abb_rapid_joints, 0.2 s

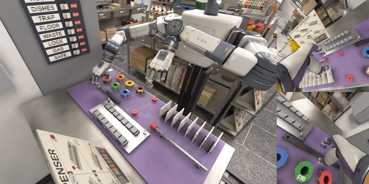R joints 61 54 -63 101 49 -68 45, 615 -279 70, 0 0 -100, 100 0 0, 40, tips 15 19 124, 24 74 126, 6 75 125, -10 40 67, -22 39 59. L joints 93 23 -81 111 59 -102 91, 523 28 214, 1 0 -100, -99 -17 -1, 46, tips 15 -17 124, 24 -77 126, 7 -79 125, -10 -40 66, -21 -39 59. Torso joints 715. Base. Camera 930 323 568, -55 -53 -65, -71 70 4
T_ROB_R: MoveAbsJ [60.8,54.4,-62.9,100.8,48.9,-68.4,45.4], vmax, fine, tool0;
T_ROB_R: g_MoveTo 39.9;
T_ROB_R: Set_thumb [15.1,19.1,124.4];
T_ROB_R: Set_index [23.6,73.7,125.6];
T_ROB_R: Set_middle [6.0,74.5,125.4];
T_ROB_R: Set_ring [-10.2,39.9,66.6];
T_ROB_R: Set_little [-21.7,38.8,59.4];
T_ROB_L: MoveAbsJ [93.2,23.2,-80.5,111.2,58.6,-102.1,91.2], vmax, fine, tool0;
T_ROB_L: g_MoveTo 45.9;
T_ROB_L: Set_thumb [15.2,-17.1,124.4];
T_ROB_L: Set_index [23.8,-77.2,125.7];
T_ROB_L: Set_middle [6.5,-78.8,125.4];
T_ROB_L: Set_ring [-9.9,-40.1,66.4];
T_ROB_L: Set_little [-21.3,-39.2,59.4];
Set_torso [715.4];
Set_base [0.0,0.0,0.0];

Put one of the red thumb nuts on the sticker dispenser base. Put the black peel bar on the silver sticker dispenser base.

T_ROB_R: MoveAbsJ [60.9,54.4,-62.9,100.8,49.0,-68.4,45.3], vmax, fine, tool0;
T_ROB_R: g_MoveTo 37.5;
T_ROB_R: Set_thumb [15.2,21.1,124.4];
T_ROB_R: Set_index [23.6,71.4,125.7];
T_ROB_R: Set_middle [6.0,71.5,125.4];
T_ROB_R: Set_ring [-10.4,40.0,67.1];
T_ROB_R: Set_little [-21.5,38.8,59.3];
T_ROB_L: MoveAbsJ [92.1,20.9,-87.4,114.8,57.1,-101.8,102.6], vmax, fine, tool0;
T_ROB_L: g_MoveTo 39.3;
T_ROB_L: Set_thumb [15.2,-22.1,123.4];
T_ROB_L: Set_index [23.8,-72.2,124.7];
T_ROB_L: Set_middle [6.5,-74.8,124.4];
T_ROB_L: Set_ring [-9.9,-40.2,66.2];
T_ROB_L: Set_little [-21.3,-38.9,60.1];
Set_torso [714.3];
Set_base [0.0,0.1,0.0];
